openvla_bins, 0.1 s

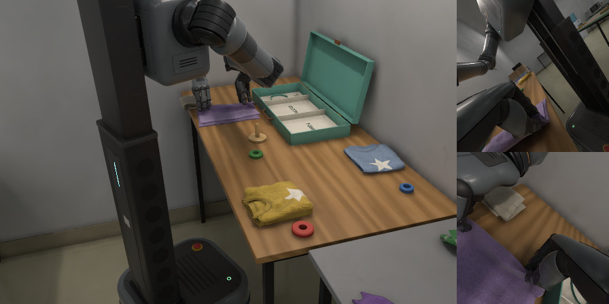R 61 -215 1793, 11 96 25, -21 -23 95, 1, tips 15 35 124, 24 51 125, 6 53 125, -13 48 121. L -112 -182 1755, 14 98 11, -20 -8 98, 1, tips 16 -35 124, 24 -52 125, 6 -53 125, -13 -48 121. Base. Camera 725, -5 -87 -48

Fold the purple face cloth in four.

128 130 131 128 128 128 0 128 128 128 128 128 128 128 128 128 128 128 128 128 130 131 128 128 128 0 128 128 128 128 128 128 128 128 128 128 128 128 128 128 128
